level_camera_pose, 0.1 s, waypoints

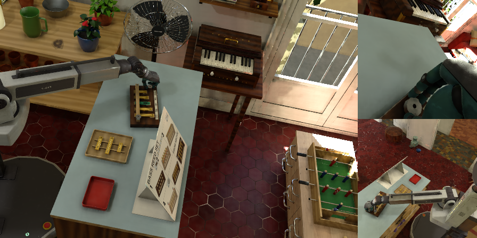R 57 1537 1538, -1 100 0, 90 1 43, 20, tips 15 29 122, 24 65 122, 6 65 122, -8 28 65, -17 31 57. Base. Camera 1584, 11 75 65, 99 -14 0
R514884635499600500590501543020t500500500i500500500m500500500r500500500l500500500 B500500500

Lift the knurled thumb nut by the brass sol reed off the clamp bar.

R515884635500600500590501543006t500503500i500499500m500498500r500500498l500500501 B500501500
